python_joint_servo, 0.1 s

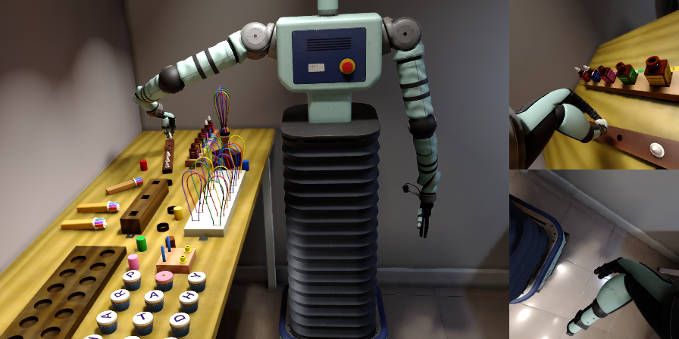R joints -11 13 0 45 34 -51 17, 55 -335 555, -67 24 -70, 64 -27 -71, 81, tips 13 -10 103, 18 89 104, 3 90 105. L joints -28 67 13 70 135 -67 -63, 225 632 905, 0 1 -100, -88 48 0, 2, tips 13 -28 104, 14 -47 105, 6 -36 56. Torso joints 370. Base. Camera -1852 30 1588, 92 12 -37, 10 -99 -6
right.servo_j([-0.193, 0.222, -0.004, 0.782, 0.600, -0.885, 0.295])
right.gripper.move(0.081)
right.move_thumb(0.013, -0.010, 0.103)
right.move_index(0.018, 0.089, 0.104)
right.move_middle(0.003, 0.090, 0.105)
left.servo_j([-0.483, 1.167, 0.228, 1.226, 2.351, -1.161, -1.102])
left.gripper.move(0.002)
left.move_thumb(0.013, -0.028, 0.104)
left.move_index(0.014, -0.047, 0.105)
left.move_middle(0.006, -0.036, 0.056)
torso.move(0.370)
base.move(0.000, 0.000, 0.000)

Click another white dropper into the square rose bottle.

left.servo_j([-0.562, 1.222, 0.261, 1.400, 2.331, -1.097, -0.990])
left.gripper.move(0.000)
left.move_thumb(0.014, -0.039, 0.100)
left.move_index(0.015, -0.037, 0.101)
left.move_middle(0.006, -0.036, 0.054)
